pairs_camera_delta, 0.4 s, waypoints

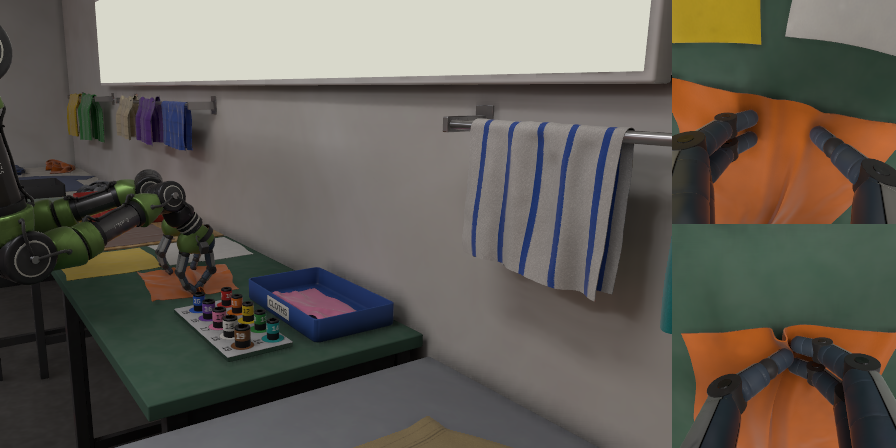R -335 151 1517, -1 98 21, -85 10 -52, 0, tips 0 0 143, 12 15 145, -12 10 146. L -418 114 1684, 0 98 21, 86 -11 51, 49, tips 0 34 146, 12 -33 146, -12 -33 147. Base. Camera 487, 0 -98 -21

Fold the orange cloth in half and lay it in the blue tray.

R: position x=+1 y=+3 z=+0 rotation rx=-0.2 ry=+0.1 rz=+0.0 thumb thumb_x=+0 thumb_y=+3 thumb_z=-1 index index_x=+0 index_y=-1 index_z=+0 middle middle_x=+0 middle_y=-4 middle_z=-1 | L: position x=+4 y=+2 z=+3 rotation rx=+0.1 ry=+0.0 rz=+0.0 grip=-21 thumb thumb_x=+0 thumb_y=-8 thumb_z=+0 index index_x=+0 index_y=+6 index_z=+0 middle middle_x=+0 middle_y=+1 middle_z=+0 | base forward=+0 left=+0 turn_left=+0.0
